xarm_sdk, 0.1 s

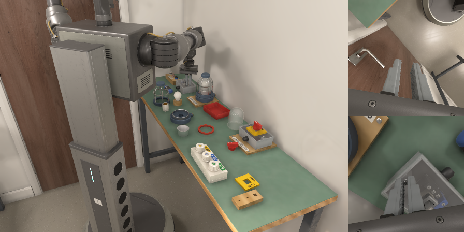R 644 -106 913, 0 -1 -100, -24 97 -1, 8. L 420 311 1300, 0 0 -100, -100 5 0, 17. Base. Camera -800 -748 1585, 77 40 -50, 45 -89 -2
right.set_servo_cartesian([643.6, -106.3, 912.7, -179.6, -0.1, -166.4])
right.set_gripper_position(60)
left.set_servo_cartesian([420.3, 310.6, 1300.0, 180.0, 0.0, -93.1])
left.set_gripper_position(134)
base.move(0.0, 0.0, 0.0)

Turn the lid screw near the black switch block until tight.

right.set_servo_cartesian([643.2, -105.3, 911.5, -179.9, 0.3, -195.4])
right.set_gripper_position(0)
left.set_servo_cartesian([420.3, 310.2, 1300.0, 180.0, 0.0, -93.1])
